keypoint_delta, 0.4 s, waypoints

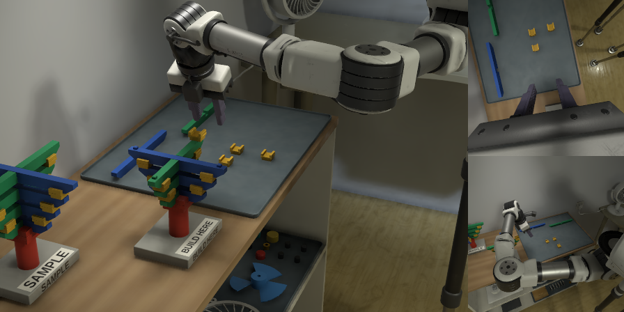R -45 628 1385, 15 93 34, 92 0 -40, 40. Base. Camera 814, 0 46 89, 100 -1 0

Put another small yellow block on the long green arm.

R529607623499499500499500500 B500500500
